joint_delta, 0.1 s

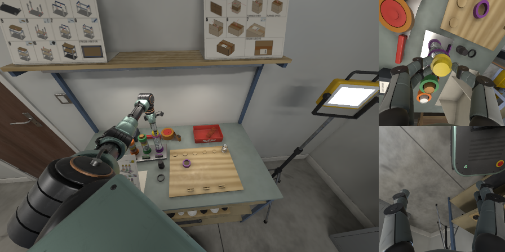R joints -25 3 45 1 -12 -87, 74 -277 642, 14 -4 -99, 5 100 -4, 126, tips 0 -75 146, 12 74 147, -12 74 147. L joints 32 46 55 43 -103 34, 476 585 1082, -8 -13 -99, -53 -84 16, 35, tips 0 27 145, 12 -25 146, -12 -25 146. Torso joints 933. Base. Head 35 43. Camera 119 49 1699, 60 42 -69, 57 -82 0

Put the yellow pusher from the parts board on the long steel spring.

Ri500500500 L513495478488506488486t500488496i500508498m500510497 B500500500 E499500
